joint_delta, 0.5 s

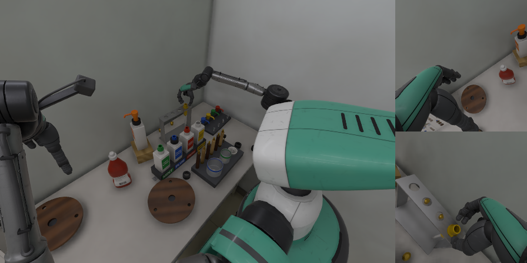R joints 107 46 -92 68 88 -58 9, 691 -271 205, 0 0 -100, 97 25 0, 34, tips 15 22 124, 24 71 125, 6 71 125, -10 40 66, -22 38 59. L joints 108 59 -40 91 75 -114 23, 482 352 472, 0 -1 -100, -100 0 0, 96, tips 15 12 123, 21 -106 124, 4 -106 125, -13 -107 122, -28 -104 102. Torso joints 211. Base. Camera 97 348 800, 45 -57 -69, -74 -67 7

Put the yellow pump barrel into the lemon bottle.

R486504499507492515505501t500500500i500500500m500500500r500500500l500500500 B500500500
